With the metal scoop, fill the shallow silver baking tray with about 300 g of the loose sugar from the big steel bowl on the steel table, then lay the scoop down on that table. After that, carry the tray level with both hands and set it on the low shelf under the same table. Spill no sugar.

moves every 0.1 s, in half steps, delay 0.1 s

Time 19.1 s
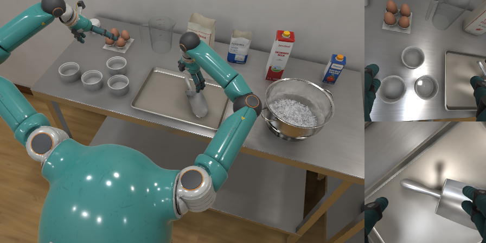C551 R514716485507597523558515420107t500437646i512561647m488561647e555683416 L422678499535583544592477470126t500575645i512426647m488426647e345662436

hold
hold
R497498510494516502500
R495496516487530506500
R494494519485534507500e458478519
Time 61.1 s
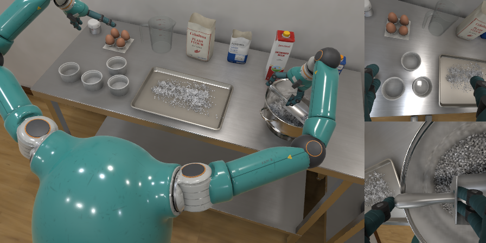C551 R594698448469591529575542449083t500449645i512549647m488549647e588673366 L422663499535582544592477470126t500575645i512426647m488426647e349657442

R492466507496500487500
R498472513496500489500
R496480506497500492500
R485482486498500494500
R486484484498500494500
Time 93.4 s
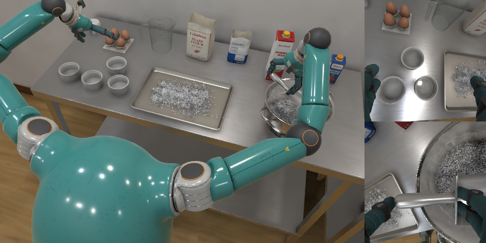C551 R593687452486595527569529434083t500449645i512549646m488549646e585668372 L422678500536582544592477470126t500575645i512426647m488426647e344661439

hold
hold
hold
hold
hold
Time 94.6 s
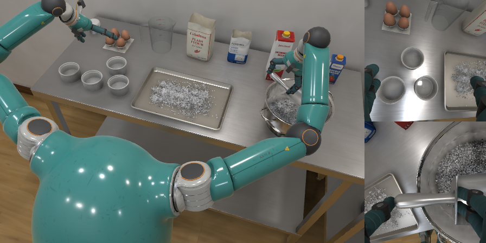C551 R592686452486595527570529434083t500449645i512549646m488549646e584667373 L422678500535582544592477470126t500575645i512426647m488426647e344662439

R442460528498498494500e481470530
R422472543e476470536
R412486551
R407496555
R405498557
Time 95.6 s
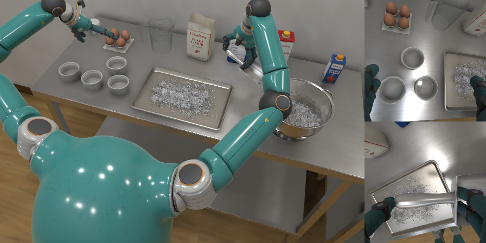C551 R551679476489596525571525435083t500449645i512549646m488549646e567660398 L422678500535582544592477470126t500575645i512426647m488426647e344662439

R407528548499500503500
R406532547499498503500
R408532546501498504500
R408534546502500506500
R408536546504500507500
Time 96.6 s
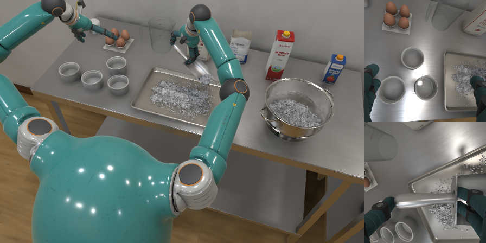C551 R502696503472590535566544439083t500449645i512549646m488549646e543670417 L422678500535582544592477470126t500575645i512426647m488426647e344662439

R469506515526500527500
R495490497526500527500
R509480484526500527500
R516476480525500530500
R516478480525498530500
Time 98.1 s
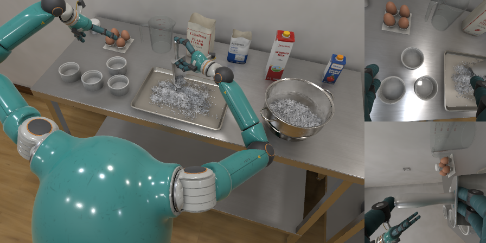C551 R500689494431506572504600496083t500449645i512549646m488549646e568716389 L422678500536582544592477470126t500575645i512426647m488426647e344662439

R489506480524500528500
R490506482521500525500
R492506488517500520500
R496504493513500513500
R497500497506500506500
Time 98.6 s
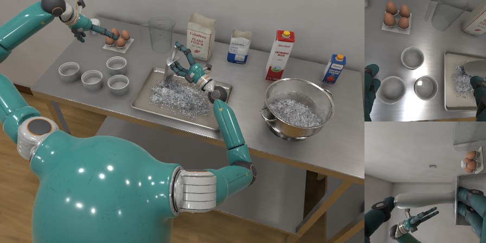C551 R498689489433475570481597516083t500449645i512549646m488549646e555736383 L422678500536582544592477470126t500575645i512426647m488426647e344662439

hold
hold
hold
hold
hold
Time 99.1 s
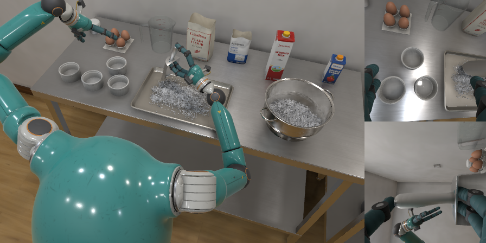C551 R497689489434471570478596519083t500449645i512549646m488549646e552739382 L422678500536582544592477470126t500575645i512426647m488426647e344662439

hold
hold
hold
hold
hold
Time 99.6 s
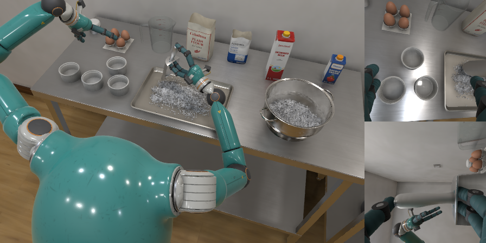C551 R497689489434471570479596519083t500449645i512549646m488549646e552739382 L422678500536582544592477470126t500575645i512426647m488426647e344662439

hold
hold
hold
hold
hold
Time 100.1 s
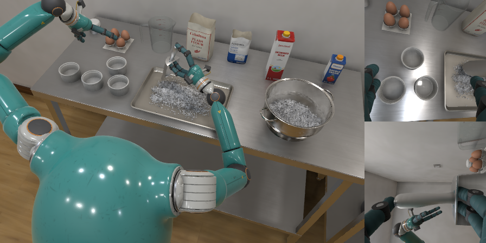C551 R497689489434471570479596519083t500449645i512549646m488549646e552739382 L422678500536582544592477470126t500575645i512426647m488426647e344662439

R499498503497500497500
R499494504492500490500
R499488509485500482500
R498486511479500475500
R498482513474500473500e560400526
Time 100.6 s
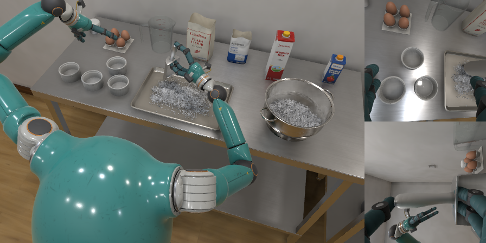C551 R497689490432481571486598513083t500449645i512549646m488549646e559731384 L422678500536582544592477470126t500575645i512426647m488426647e344662439

R499484515474500473500e537408530
R498486518473500471500
R499490517473500471500
R499498517473500471500
R499504515473500471500
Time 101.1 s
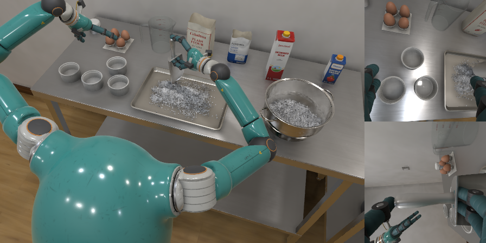C551 R497686494432516572512599489083t500449645i512549646m488549646e569707392 L422678500536582544592477470126t500575645i512426647m488426647e344661439

R498510513473500471500
R498512513473500469500
R499514515473500469500
R499512515473500471500 L502500499
R504504507476500474500 L512502498
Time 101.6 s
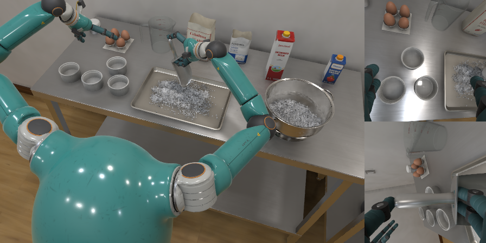C551 R497689498441550563537586466083t500449645i512549646m488549646e566690402 L422678500535582544592477470126t500575645i512426647m488426647e344661439

R516488497480500477500 L526506495501500502500
R537464479487498486500 L550512492501500504500
R555442462493498492500 L572518488503500503500
R569432454496498495500 L594522485504500505500
R570426451 L604524484504500507500
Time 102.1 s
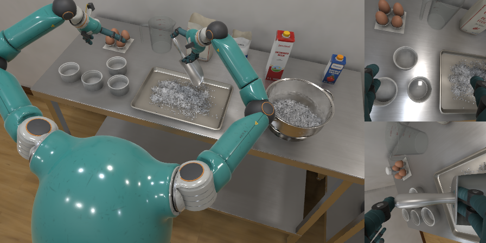C551 R504684494451569554551573454083t500449645i512549646m488549646e564678404 L432680498534582545593478469126t500575645i512426647m488426647e350663444

R572430450499498498500 L608524482504500507500e589500550
R574436450500496500500 L606526483504500505500
R584448448503496503500 L608526482504500505500
R593462450507498508500 L608524482504500505500
R600474451508500510500 L610524482504500505500
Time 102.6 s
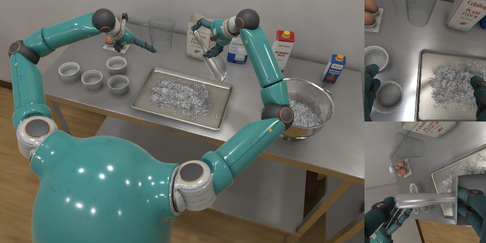C551 R524666480450568553552573455083t500449645i512549646m488549646e574670393 L461687494529583548594485469126t500575645i512426647m488426647e374664457

R602478451510498511500 L610526482504500507500
R600478451510498511500 L606526483504500505500
R600478451510498511500 L604526484504500505500
R602478451510500511500 L594522485504500505500
R602480451510500511500 L580518486503500503500
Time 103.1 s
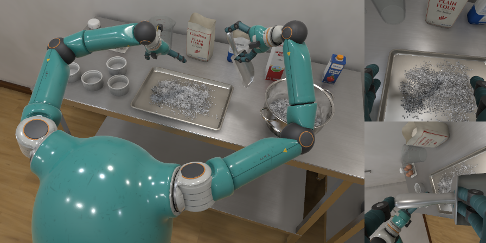C551 R551659467442557558545582464083t500449645i512549646m488549646e584673375 L490694489525583551594491468126t500575645i512426647m488426647e404665461

R601478449510498511500 L558514489503500501500
R597478450510498511500 L534508495
R596480453510500511500 L516504499
R589482457510500509500 L504500501500502500500
R569486466507498508500 L500500500
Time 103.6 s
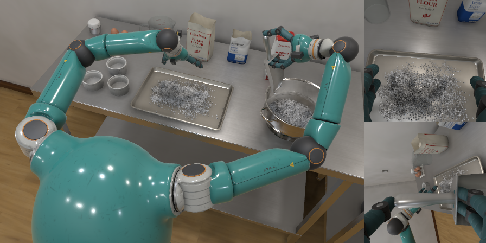C551 R578653453436544563535590473083t500449645i512549646m488549646e588673364 L504697487523582552595493469126t500575645i512426647m488426647e418665459

R544490479504498505500 L500500500500500500500
R520496491
hold
hold
hold
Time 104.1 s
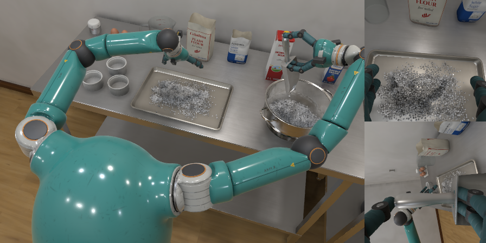C551 R588650448434539564532592477083t500449645i512549646m488549646e588671364 L504697487523582552595494468126t500575645i512426647m488426647e418665459

hold
hold
hold
hold
R503514495503502503500 L494500487
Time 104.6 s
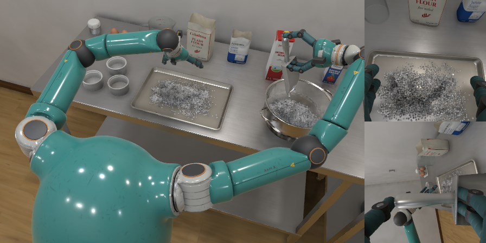C551 R588650448434539564532592477083t500449645i512549646m488549646e588671364 L504697487523582552595494468126t500575645i512426647m488426647e418665459

R506532487506506504500 L489500474
R511550477509508508500e516540429 L488500464
R512558473511508509500e514538415 L488498458
R511566471511510509500 L486500458
R510572473510510509500 L487502467
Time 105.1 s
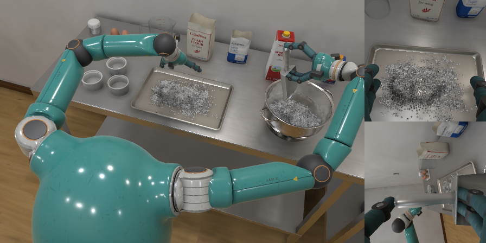C551 R590659444436532570526595481083t500449645i512549646m488549646e591679351 L502697480523582552595493468126t500575645i512426647m488426647e416664459

R509572476509508508500 L491498473
R506574481508506506500e497542448 L494500483
R502572487505506503500e494542458 L497502492
R501566489e494536468 L499500498
R502560489499504498500e494532477
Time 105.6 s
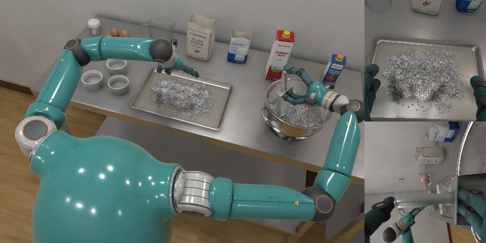C551 R592678439440522577519597487083t500449645i512549646m488549646e591690334 L499697474523582552595493468126t500575645i512426647m488426647e415664459

R508550487496502493500e495514480
R513534483489500487500e500488487
R511526490483500480500
R503520501479498475500
R494520513476494472500
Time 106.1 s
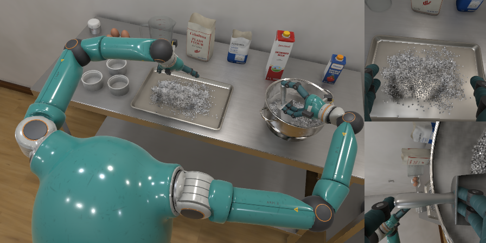C551 R594690436443532576527594481083t500449645i512549646m488549646e590692330 L499697474523582552595493468126t500575645i512426647m488426647e415665459

R489520518474494473500
R490520520474492473500t500538493m500469496
R492520520473490475500
R498520520470488479500
R503518520468488481500
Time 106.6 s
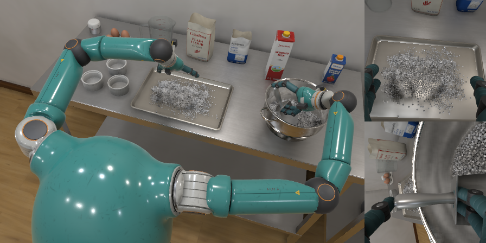C551 R591696440449560562550579464083t500449645i512549646m488549646e591681339 L499697474523582552595493468126t500575645i512426647m488426647e415664459

R508514523470490479500
R510506524473492475500
R508496525476496472500
R506486523477498470500
R502482518481500475500
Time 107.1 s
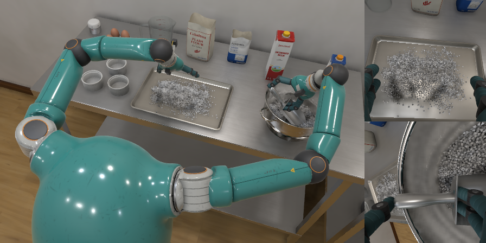C551 R594700446462585537568553449083t500449645i512549646m488549646e589677363 L499697474523582552595493468126t500575645i512426647m488426647e415664459

R498486513488500483500
R494482508493500485500
R491470505496500487500
R492466509496500489500
R499472515495500491500
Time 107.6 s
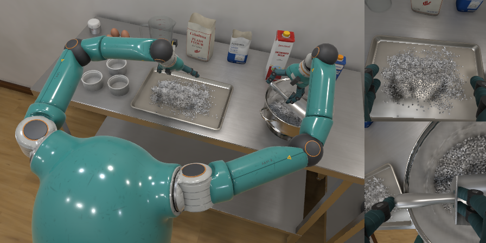C551 R594695449474592529574538445083t500449645i512549646m488549646e587674368 L499697474523582552595493468126t500575645i512426647m488426647e415664459

R496480506496502493500
R482484483498500494500
R487486486498500494500
R506486511498500494500
R503486516498500494500
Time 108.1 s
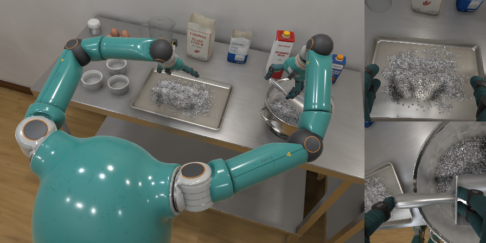C551 R591689448480594527576532443083t500449645i512549646m488549646e586671370 L499697473523582552595493468126t500575645i512426647m488426647e415664459

R487488492e503484484
R485490482499500496500e506484475
R498494494
R503500509 L500500500
R503502509498500501500
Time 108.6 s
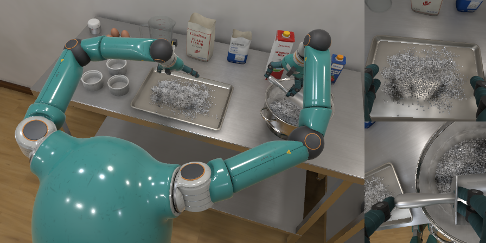C551 R591687448483595526577529443083t500449645i512549646m488549646e586667370 L499697473523582552595493468126t500575645i512426647m488426647e415664459

hold
hold
hold
hold
R501500502
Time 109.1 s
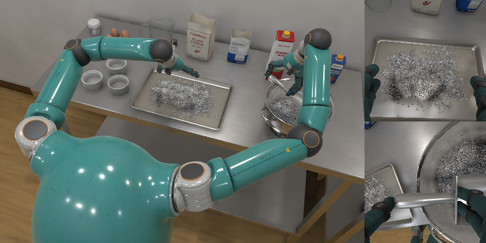C551 R591687449483595525577529443083t500449645i512549646m488549646e585667371 L499697473523582552595493468126t500575645i512426647m488426647e415664459

R503500501
hold
hold
R498496501 L498500501
R492484501499498498500 L489498504
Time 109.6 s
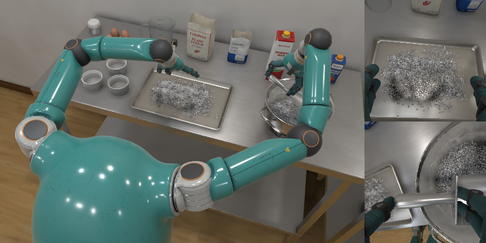C551 R591687449483595525577529443083t500449645i512549646m488549646e585667371 L499697474523582552595493468126t500575645i512426647m488426647e415664459

R480470503501498496500 L475494508
R456460508500496494500e491476511 L453488516499500498500
R434458516498494494500e486470520 L432484523497500497500
R414472527e483470525 L413478529496500495500
R402488535499496498500e482480529 L401476533496500493500
